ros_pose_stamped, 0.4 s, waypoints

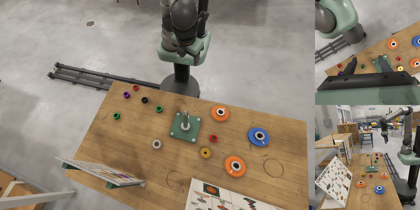R 356 177 1122, -18 4 -98, 39 92 -3, 64. Base. Camera 801 280 1632, -36 -28 -89, -33 93 -16
pose: {position: {x: 0.3562, y: 0.1771, z: 1.1224}, orientation: {x: -0.199, y: -0.976, z: -0.002, w: 0.093}}
gripper: {position: 0.0642}
base: {forward: 0.0000, left: 0.0000, turn_left: 0.000}

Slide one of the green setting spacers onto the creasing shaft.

pose: {position: {x: 0.3985, y: 0.0956, z: 1.0656}, orientation: {x: -0.400, y: -0.904, z: -0.047, w: 0.143}}
base: {forward: 0.0000, left: -0.0002, turn_left: 0.000}
